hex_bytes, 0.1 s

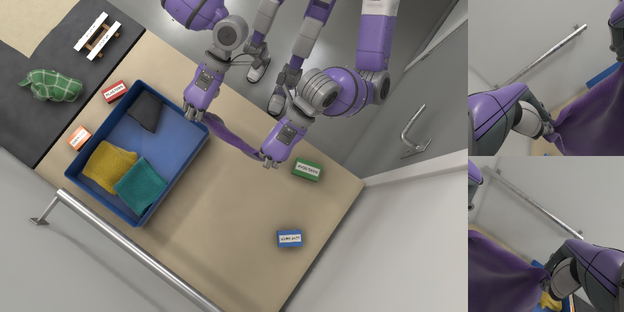R -80 979 256, -15 96 -22, -54 -27 -80, 1, tips 13 44 121, 21 59 125, 3 60 125, -12 54 122. L 81 980 148, -14 97 -21, 54 26 80, 0, tips 16 -42 125, 22 -52 126, 3 -51 125, -12 -43 120. Base. Camera 1302, 0 99 15, 100 0 0

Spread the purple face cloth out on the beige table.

800800800800800800FFF800800800800800800800800800800800800800800800800800800FFF8008008008008008008008008008008008009567CD81E
